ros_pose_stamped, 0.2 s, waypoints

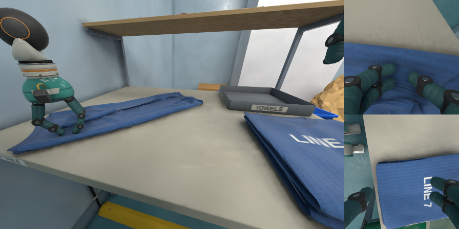R 366 -159 213, 17 0 -99, 99 -1 17, 80, tips 0 -49 146, 12 48 147, -12 48 147. L 391 388 28, 0 1 -100, -73 69 0, 16, tips 0 17 145, 12 -16 147, -12 -16 146. Base. Head 14 26. Camera 191 23 212, 87 22 -43, 25 -97 0
right_pose: {position: {x: 0.3661, y: -0.1588, z: 0.2135}, orientation: {x: 0.708, y: 0.701, z: 0.061, w: 0.061}}
right_gripper: {position: 0.0798}
right_thumb: {thumb_x: 0.0000, thumb_y: -0.0490, thumb_z: 0.1458}
right_index: {index_x: 0.0115, index_y: 0.0480, index_z: 0.1468}
right_middle: {middle_x: -0.0115, middle_y: 0.0478, middle_z: 0.1467}
left_pose: {position: {x: 0.3915, y: 0.3878, z: 0.0284}, orientation: {x: -0.395, y: 0.919, z: 0.003, w: 0.003}}
left_gripper: {position: 0.0162}
left_thumb: {thumb_x: 0.0000, thumb_y: 0.0173, thumb_z: 0.1454}
left_index: {index_x: 0.0115, index_y: -0.0161, index_z: 0.1469}
left_middle: {middle_x: -0.0115, middle_y: -0.0157, middle_z: 0.1464}
base: {forward: 0.0000, left: 0.0000, turn_left: 0.000}
head: {pan: 0.249, tilt: 0.449}

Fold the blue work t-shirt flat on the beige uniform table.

right_pose: {position: {x: 0.3665, y: -0.1583, z: 0.2139}, orientation: {x: 0.708, y: 0.701, z: 0.059, w: 0.056}}
right_gripper: {position: 0.0803}
right_thumb: {thumb_x: 0.0000, thumb_y: -0.0496, thumb_z: 0.1457}
right_index: {index_x: 0.0115, index_y: 0.0484, index_z: 0.1468}
right_middle: {middle_x: -0.0115, middle_y: 0.0484, middle_z: 0.1466}
left_pose: {position: {x: 0.3916, y: 0.3879, z: 0.0251}, orientation: {x: -0.397, y: 0.918, z: 0.003, w: 0.003}}
left_gripper: {position: 0.0161}
left_thumb: {thumb_x: 0.0000, thumb_y: 0.0164, thumb_z: 0.1453}
left_index: {index_x: 0.0115, index_y: -0.0160, index_z: 0.1470}
left_middle: {middle_x: -0.0115, middle_y: -0.0158, middle_z: 0.1463}
base: {forward: 0.0005, left: 0.0000, turn_left: 0.000}
head: {pan: 0.246, tilt: 0.448}
